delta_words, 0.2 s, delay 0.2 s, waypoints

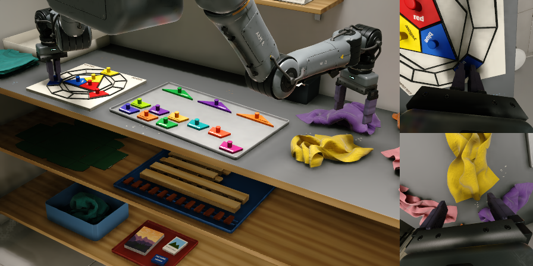R 434 644 1376, 0 100 0, -54 0 84, 94. L -503 732 1823, 0 100 0, -87 0 -50, 13. Base. Camera 768, 1 46 89, 100 -2 0

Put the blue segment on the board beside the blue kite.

R right 0 ccw 1 L right 0 tipaway 0 open 34 B500500500
